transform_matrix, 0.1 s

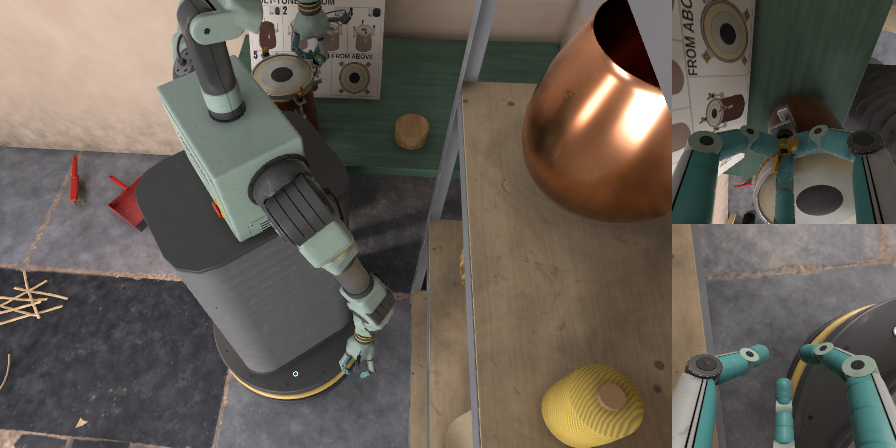R 87 -314 333, -34 -25 -91, -28 95 -15, 36, tips 0 -26 146, 22 13 147, -22 13 147. L 371 312 990, 1 0 -100, 3 -100 0, 10, tips 0 14 131, 12 -7 131, -10 -5 131. Base. Camera -121 -647 1839, 25 47 -85, 84 -53 -4
right matrix: -0.899 -0.281 -0.337 0.087 -0.204 0.947 -0.247 -0.314 0.389 -0.153 -0.909 0.333; gripper: 0.036; thumb: 0.000 -0.026 0.146; index: 0.022 0.013 0.147; middle: -0.022 0.013 0.147
left matrix: 0.999 0.034 0.005 0.371 0.034 -0.999 0.004 0.312 0.005 -0.004 -1.000 0.990; gripper: 0.010; thumb: 0.000 0.014 0.131; index: 0.012 -0.007 0.131; middle: -0.010 -0.005 0.131
base: 0.000 0.000 0.000

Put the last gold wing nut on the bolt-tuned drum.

right matrix: -0.899 -0.281 -0.336 0.088 -0.204 0.947 -0.247 -0.314 0.388 -0.153 -0.909 0.333; thumb: 0.000 -0.026 0.147; index: 0.023 0.013 0.147
left matrix: 0.831 -0.557 0.006 0.373 -0.557 -0.831 0.000 0.313 0.005 -0.003 -1.000 0.989; gripper: 0.000; thumb: 0.000 0.010 0.128; index: 0.001 0.000 0.123; middle: -0.003 -0.005 0.127
